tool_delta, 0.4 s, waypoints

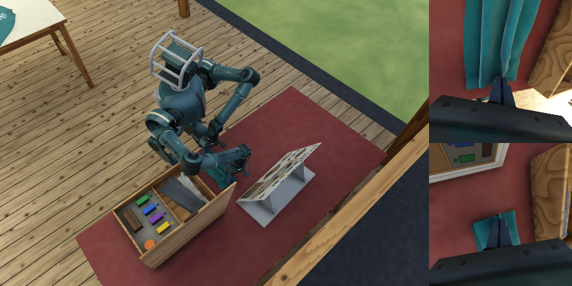R 27 1458 760, -36 88 -31, -68 -48 -56, 2. L -110 1458 922, -37 88 -30, -67 -48 -56, 2. Base. Camera 1485, -3 82 57, 100 3 0

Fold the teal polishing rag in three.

R500508504499500500498 L500508505498500500498
